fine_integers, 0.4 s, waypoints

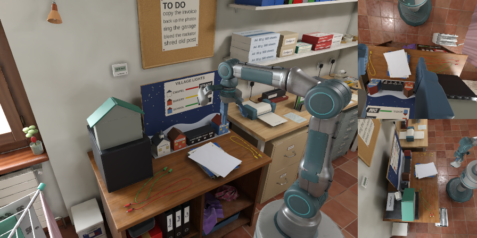R 403 170 530, 0 0 -100, 0 100 0, 90. Base. Camera -455 674 1106, 82 -27 -50, -31 -95 -1
40259,17039,52977,-8,31405,-66,8999,0,0,0

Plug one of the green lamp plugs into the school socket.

40454,16807,52934,0,31425,-11,9000,6366,-5364,-7
